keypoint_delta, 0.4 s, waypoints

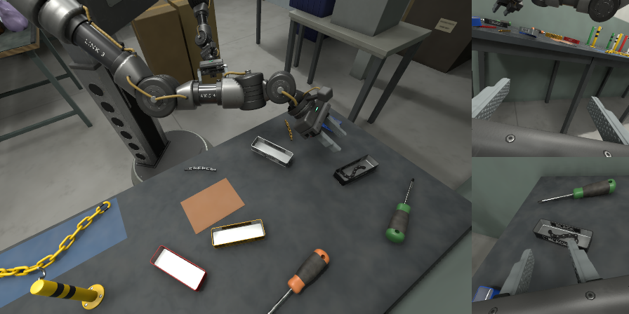R 245 431 384, 72 56 -40, -50 2 -87, 48. L -130 523 866, 16 7 -99, -99 0 -16, 110. Camera 507, -5 78 62, 100 6 0

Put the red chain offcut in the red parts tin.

R493488614452533445414529478 L500500500
